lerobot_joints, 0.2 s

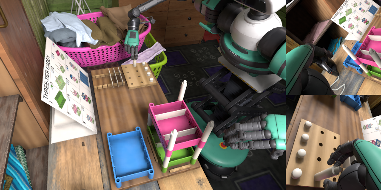R joints 102 98 -95 108 121 -56 -64, 455 -392 111, 0 0 -100, 50 87 0, 28, tips 14 25 124, 24 68 125, 6 68 125, -10 40 66, -22 39 59. L joints 46 70 13 103 104 -87 -26, 519 364 360, 17 -18 -97, -67 70 -25, 96, tips 15 12 123, 21 -106 124, 4 -106 125, -12 -107 122, -28 -104 102. Torso joints 89. Base. Camera 863 449 752, -34 -61 -72, -89 45 4
{"right_j1.pos": 101.8, "right_j2.pos": 98.4, "right_j3.pos": -94.5, "right_j4.pos": 107.8, "right_j5.pos": 120.9, "right_j6.pos": -56.5, "right_j7.pos": -64.0, "right_grip.pos": 30, "right_thumb_x.pos": 14.4, "right_thumb_y.pos": 25.0, "right_thumb_z.pos": 124.2, "right_index_x.pos": 24.2, "right_index_y.pos": 68.1, "right_index_z.pos": 125.4, "right_middle_x.pos": 5.9, "right_middle_y.pos": 68.5, "right_middle_z.pos": 125.4, "right_ring_x.pos": -9.9, "right_ring_y.pos": 40.3, "right_ring_z.pos": 65.7, "right_little_x.pos": -21.6, "right_little_y.pos": 39.2, "right_little_z.pos": 59.5, "left_j1.pos": 46.0, "left_j2.pos": 69.7, "left_j3.pos": 13.5, "left_j4.pos": 102.8, "left_j5.pos": 104.4, "left_j6.pos": -86.7, "left_j7.pos": -25.9, "left_grip.pos": 100, "left_thumb_x.pos": 15.1, "left_thumb_y.pos": 12.1, "left_thumb_z.pos": 123.1, "left_index_x.pos": 21.1, "left_index_y.pos": -105.7, "left_index_z.pos": 124.2, "left_middle_x.pos": 4.0, "left_middle_y.pos": -106.2, "left_middle_z.pos": 125.3, "left_ring_x.pos": -12.5, "left_ring_y.pos": -106.9, "left_ring_z.pos": 121.5, "left_little_x.pos": -28.1, "left_little_y.pos": -104.4, "left_little_z.pos": 102.2, "t1.pos": 89.3, "forward.pos": 0.0, "left.pos": 0.0, "turn_left.pos": 0.0}

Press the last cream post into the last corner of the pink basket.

{"right_j1.pos": 101.6, "right_j2.pos": 98.5, "right_j3.pos": -94.8, "right_j4.pos": 107.7, "right_j5.pos": 121.1, "right_j6.pos": -55.8, "right_j7.pos": -64.6, "right_grip.pos": 29, "right_thumb_x.pos": 14.6, "right_thumb_y.pos": 25.0, "right_thumb_z.pos": 124.2, "right_index_x.pos": 24.5, "right_index_y.pos": 68.9, "right_index_z.pos": 125.3, "right_middle_x.pos": 5.6, "right_middle_y.pos": 68.5, "right_middle_z.pos": 125.1, "right_ring_x.pos": -9.9, "right_ring_y.pos": 40.2, "right_ring_z.pos": 65.3, "right_little_x.pos": -20.8, "right_little_y.pos": 38.6, "right_little_z.pos": 59.1, "left_j1.pos": 46.0, "left_j2.pos": 69.7, "left_j3.pos": 13.5, "left_j4.pos": 102.8, "left_j5.pos": 104.4, "left_j6.pos": -86.7, "left_j7.pos": -25.9, "left_grip.pos": 100, "left_thumb_x.pos": 15.1, "left_thumb_y.pos": 12.1, "left_thumb_z.pos": 123.1, "left_index_x.pos": 21.1, "left_index_y.pos": -105.7, "left_index_z.pos": 124.2, "left_middle_x.pos": 4.0, "left_middle_y.pos": -106.2, "left_middle_z.pos": 125.3, "left_ring_x.pos": -12.5, "left_ring_y.pos": -106.9, "left_ring_z.pos": 121.5, "left_little_x.pos": -28.1, "left_little_y.pos": -104.4, "left_little_z.pos": 102.2, "t1.pos": 89.4, "forward.pos": 0.1, "left.pos": 0.0, "turn_left.pos": 0.0}
